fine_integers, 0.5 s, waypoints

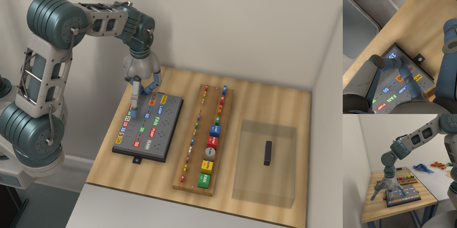R 367 296 857, 0 8 -100, 100 0 0, 0, tips 0 -9 157, 108 0 150, 0 10 157, -108 0 150. Base. Camera 675 -619 1833, -15 64 -75, 97 24 1
36695,29615,85736,-21815,-21831,-861,0,0,-922,15672,10753,0,15032,0,976,15668,-10753,0,15032,0,0,0

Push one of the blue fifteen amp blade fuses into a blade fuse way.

36710,29568,85934,-21857,-21849,-737,1303,0,-1646,15781,12394,0,13802,0,1528,15725,-12394,0,13802,14,0,3
